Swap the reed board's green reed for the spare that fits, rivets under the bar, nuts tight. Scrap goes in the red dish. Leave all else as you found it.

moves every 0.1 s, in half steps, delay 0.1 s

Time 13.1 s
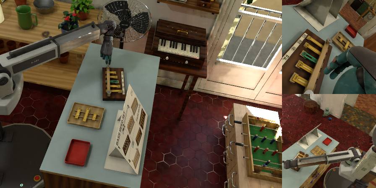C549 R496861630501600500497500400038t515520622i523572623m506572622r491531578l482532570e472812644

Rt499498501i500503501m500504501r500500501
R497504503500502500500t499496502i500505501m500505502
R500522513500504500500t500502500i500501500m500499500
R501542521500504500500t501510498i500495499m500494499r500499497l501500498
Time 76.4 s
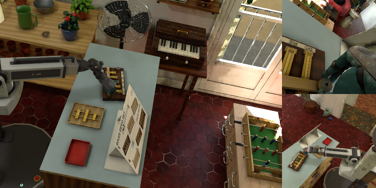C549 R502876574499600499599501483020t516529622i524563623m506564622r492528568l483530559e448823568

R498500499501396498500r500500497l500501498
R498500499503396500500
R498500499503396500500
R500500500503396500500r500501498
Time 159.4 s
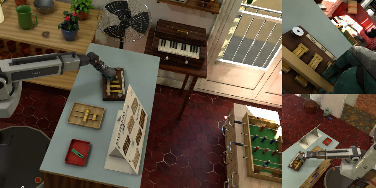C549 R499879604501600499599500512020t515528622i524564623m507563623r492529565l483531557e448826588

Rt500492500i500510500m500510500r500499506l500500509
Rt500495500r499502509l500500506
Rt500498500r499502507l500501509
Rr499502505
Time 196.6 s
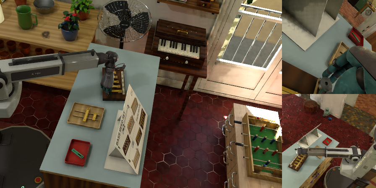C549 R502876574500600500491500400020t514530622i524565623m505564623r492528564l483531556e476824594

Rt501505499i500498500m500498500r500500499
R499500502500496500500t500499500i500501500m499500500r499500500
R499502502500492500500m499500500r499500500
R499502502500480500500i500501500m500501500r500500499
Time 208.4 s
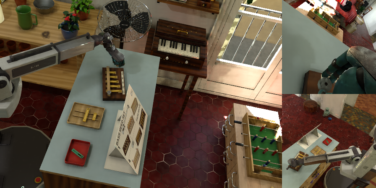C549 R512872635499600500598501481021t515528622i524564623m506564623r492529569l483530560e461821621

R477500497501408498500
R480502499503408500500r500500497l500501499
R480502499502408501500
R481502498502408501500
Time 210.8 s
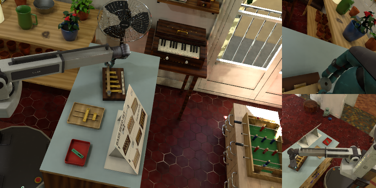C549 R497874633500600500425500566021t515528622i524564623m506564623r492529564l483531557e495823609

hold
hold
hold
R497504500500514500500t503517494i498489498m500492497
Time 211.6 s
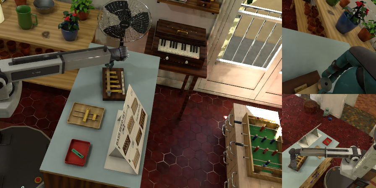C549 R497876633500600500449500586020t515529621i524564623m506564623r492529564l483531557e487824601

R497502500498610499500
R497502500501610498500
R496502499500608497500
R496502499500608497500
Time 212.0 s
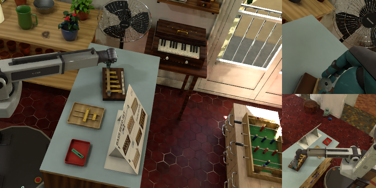C549 R497876633499600500525500597020t515529622i524564623m507564623r492529564l483531557e467824596

R496502499500608497500
R496502499500608497500
R496502502497608497500
R495502503497610497500
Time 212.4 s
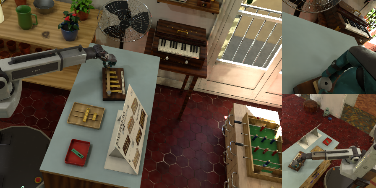C549 R497876633499600501586501552020t515529621i524564623m507564623r492529564l483531557e451824605

R495502503497610497500
R497502503498608499500
R497502503498608499500
R497502503496610499500
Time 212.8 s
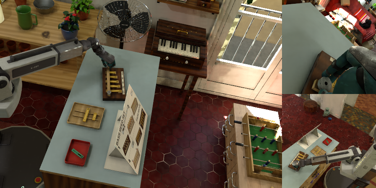C549 R496876633499600502597501477020t515529622i524564623m507564623r492529564l483531557e449824623

R497502503496610499500
R499502504497610500500
R499502504499610502500
R499502504499608502500t505518494
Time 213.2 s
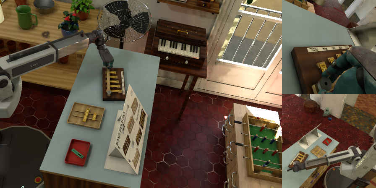C549 R496876633500600501552501415020t514529622i524564623m507564623r492529564l483531557e460824641

R499502504497602500500
R499502504497566500500
hold
hold
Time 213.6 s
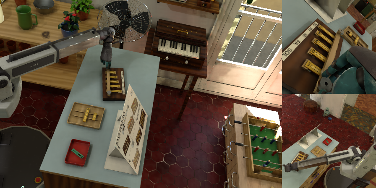C549 R496876633501600500497500400020t515529622i524564623m507564623r492529564l483531557e472825646

R500502503
Rt504514495i498492498m499493497
Rt501505499i499497499m500498499r500500499
R500500503500498500500t500499500i500501500m500501500r500500501l500501500
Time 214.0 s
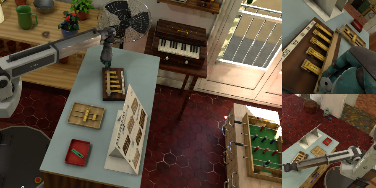C549 R496876633500600500497500400021t515528622i524564623m506564623r492529564l483531557e473825646

R500500503500492500500r499500500l499500500
R499500502500480500500t500499500i500501500m500501500r500500499l500499500
R499502502500446500500r500500499l501500500
R496502502500412500500t501497500i500503500m500503500l501500500
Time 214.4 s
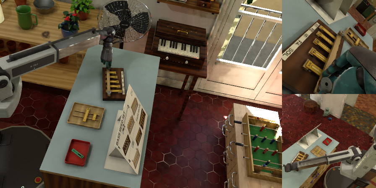C549 R497876633500600500515501401025t514527622i524566623m506566623r492529564l483531556e468824645

R496502502500394500500t501495500i500507500m500506500r500500503l500500504
R497500500500390500500i500506500m500506500l500500505
R497500500501390498500t500499500i500503500m500503500r499501509l500500509
R497500500501390498500
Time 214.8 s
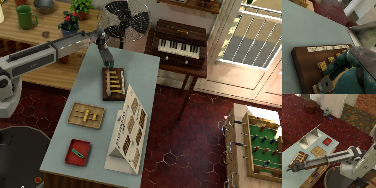C549 R497876633498600500580501440035t515522622i524572623m506572623r492529569l482531561e453824632

R497500500503390497500r499501504l500501507
R496500502503390497500r500501503l500501506
R497500500503390497500r500501503l500501505
R497500500501390498500r500501503l500501502
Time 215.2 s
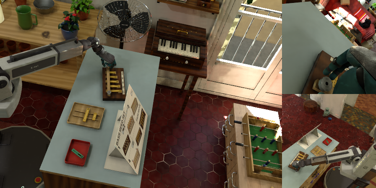C549 R496876633499600499599501515034t515523622i524572623m506572623r492531576l482531569e448824612

R498500499503390500500l500501502
R500500500503390500500
R502500501503390500500
R500500503504390501500
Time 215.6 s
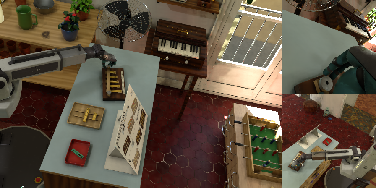C549 R496876633500600498559501581034t515523622i524572623m506572623r491531578l482532570e459824599

R500500503503390503500
R500500503503390503500
R500500503503390503500
R499500502503390503500
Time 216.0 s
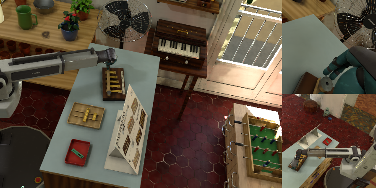C549 R497876633501600500484501599034t515523622i524572623m506572623r491531578l482532570e479824598

R499500502500390503500
R500500503500396503500
R500500503500434503500
R499500502499474502500
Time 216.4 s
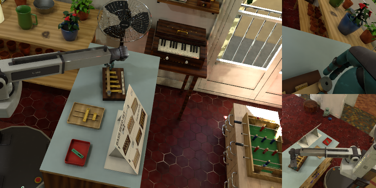C549 R497876633501600501426500568034t515523622i524572623m506572623r491531578l482532570e495824607

hold
hold
Rt500502500i500494500m500497500
R497502503499502502500t500505500i500491500m500494500
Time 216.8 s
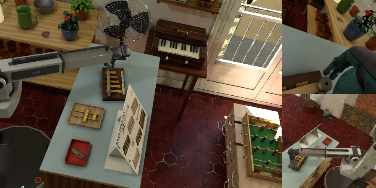C549 R497876633500600500425500566033t515523622i524571624m506571623r491531578l482532570e495824608

Rt500508500i500491499m500494500
R497500503500504500500t500504500m500494500
R499500502500508500500t500499500i499497500
R499502502500520500500t501506498i499495499m500497498r500500498l501500499
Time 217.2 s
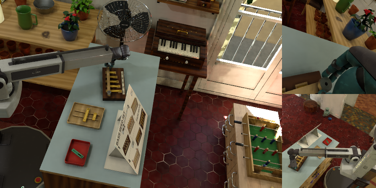C549 R497876633500600500427500569023t515527622i524565623m506565624r491531578l482532570e495824608

R497502500500554500500t501513495i498491498m500495497r500499496l501499496
R497502500498588499500t501512496m500494497l502499496
R497500500498604499500t501512496r500499496l502499496
R497500500501608498500t503513496i498491498m499493498r500499496l502500496
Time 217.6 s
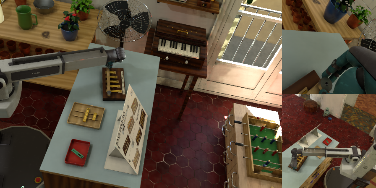C549 R497876633499600499473501596020t514529621i524564623m506565622r492531575l483531566e483824599

R497500500501610498500t503515495i498490497r500499496l501499496
R497500500500610497500t503516495i498489498m500492497r500499496l501499496
R497500500500610497500r500499496l501499496
R497500500500610497500r500499496
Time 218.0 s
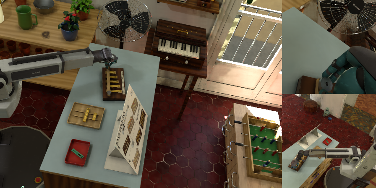C549 R497876633499600500549501587020t514530621i524564623m506565623r492529570l484530561e463824597

R496502502497610497500t503515495r500499496
R496502502497610497500r500499496l500501499
R496500502497610497500
R496500502497610497500
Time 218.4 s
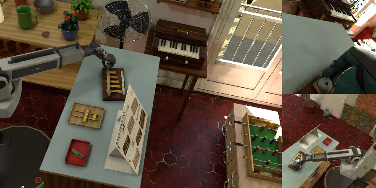C549 R496876633498600501596501527020t514530621i524564623m507565622r492528567l484530558e449824609

R497500500497610497500m499492497r500500497l500501499
R497500500497610497500
R497500503496610499500
R497500503497610500500
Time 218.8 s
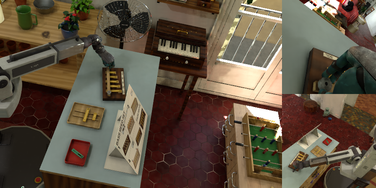C549 R496876633500600501587501450020t515529621i524564623m506564622r492528565l483531556e450824628

R497500503497610500500
R497500503497610500500m500494498r500501498
R497500503496610502500
R497500503497602503500
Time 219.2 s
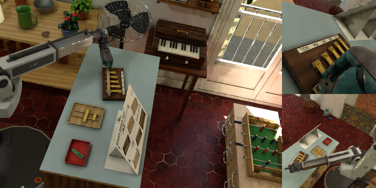C549 R496876633501600501526501403020t515529621i524564623m506564622r492529564l483531556e465825643

R497500503497566503500
R497500503499526502500
hold
hold
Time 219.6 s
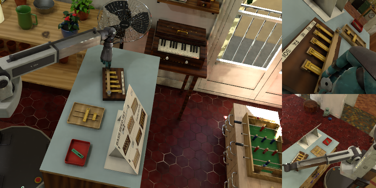C549 R496876633500600500497500400020t514529621i524564623m506564623r492529564l483531556e472825646

Rt502512496i499492498m500495498
R497500503499498502500t501504499i500497499m500498499r500500499
R497500503500492500500t500499500i500501500m500501500r500500501
R497500503500480500500r499500500
R497502500500446500500t500499500i499501500m500501500r500500499
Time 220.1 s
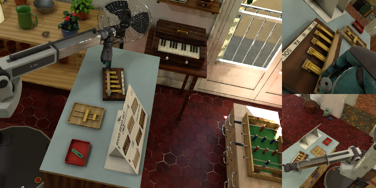C549 R496876633500600500503500400023t514528622i524566623m506566623r492529565l483531556e471825646

R497502500500412500500t500499500r500500499
R496502502500394500500t500497500i500502500m500503500
R497500500500390500500t500495500i500506500m500505500r500500503l500499504
R497500500501390498500t500496500i500507499r500499505l499500505
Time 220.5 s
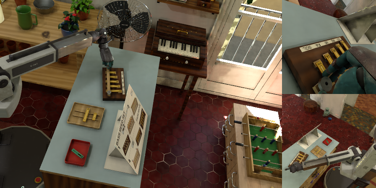C549 R496876633499600500566501425029t514525622i524568623m506569623r493529565l483531557e455824636

R497500500501390498500t500499500i500504499r499501509l500500506
R497500500501388498500l500500506
R499500502501390498500i500499500r499503507l500501509
R498500499504390498500
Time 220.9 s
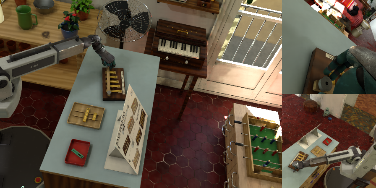C549 R496876633499600499600501495033t514523622i524572622m506571623r492530575l482531566e448824617

R497502500504390498500l500501502
R500500500504390498500r500500501l500501502
R500500500503390500500l500501502
R502500501503390500500
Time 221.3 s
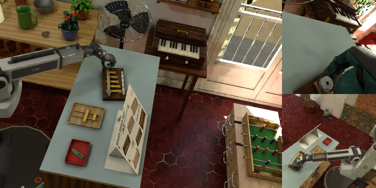C549 R496876633499600499574501568033t515524622i524572623m506571623r491531578l482532569e455824601

R502500501503390500500
R502500501504390501500
R500498503503390503500
R500498503502390501500
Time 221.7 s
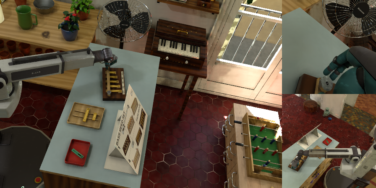C549 R496876633501600499504501600033t515524622i524572623m506571623r491531578l482532570e474824596

R499500502500390503500
R499500502500388503500
R500500503500396503500
R500500503500434503500
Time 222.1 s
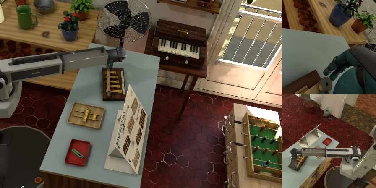C549 R497876633501600500433501574033t515524622i524572623m506571623r491531578l482532570e493824606

hold
hold
R499502502499500502500
Rt500501500m501498500
